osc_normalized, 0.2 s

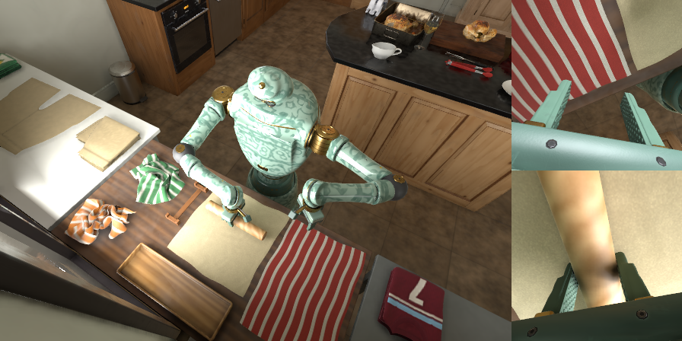R 474 30 827, 0 0 -100, 100 -3 0, 44. L 391 311 971, 0 0 -100, -65 -76 0, 61. Base. Camera 883 345 1920, -51 -27 -81, -49 87 2

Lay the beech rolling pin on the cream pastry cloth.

[-0.003, 0.005, -0.008, 0.000, 0.000, 0.000, 0.45, 0.000, 0.000, 0.000, 0.000, 0.000, 0.000, -0.11, 0.000, 0.000, 0.000]
